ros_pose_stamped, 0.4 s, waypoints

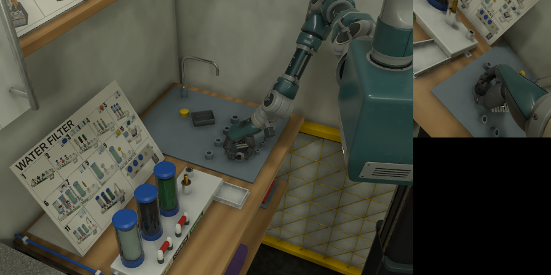R 320 -335 26, 0 1 -100, 100 -2 0, 26, tips 15 25 124, 24 67 125, 6 65 125, -10 40 63, -21 39 57. Base. Camera 282 708 962, 10 -76 -64, -99 -12 -2
pose: {position: {x: 0.3202, y: -0.3346, z: 0.0261}, orientation: {x: -0.715, y: -0.700, z: -0.003, w: 0.002}}
gripper: {position: 0.0259}
thumb: {thumb_x: 0.0152, thumb_y: 0.0250, thumb_z: 0.1242}
index: {index_x: 0.0241, index_y: 0.0665, index_z: 0.1253}
middle: {middle_x: 0.0065, middle_y: 0.0653, middle_z: 0.1250}
ring: {ring_x: -0.0096, ring_y: 0.0402, ring_z: 0.0628}
little: {little_x: -0.0207, little_y: 0.0392, little_z: 0.0567}
base: {forward: 0.0000, left: 0.0000, turn_left: 0.000}

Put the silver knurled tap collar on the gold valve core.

pose: {position: {x: 0.3218, y: -0.3327, z: 0.0364}, orientation: {x: -0.715, y: -0.700, z: -0.003, w: 0.002}}
gripper: {position: 0.0112}
thumb: {thumb_x: 0.0162, thumb_y: 0.0369, thumb_z: 0.1212}
index: {index_x: 0.0229, index_y: 0.0588, index_z: 0.1235}
middle: {middle_x: 0.0063, middle_y: 0.0596, middle_z: 0.1232}
ring: {ring_x: -0.0095, ring_y: 0.0402, ring_z: 0.0578}
little: {little_x: -0.0206, little_y: 0.0400, little_z: 0.0529}
base: {forward: 0.0001, left: 0.0001, turn_left: 0.000}
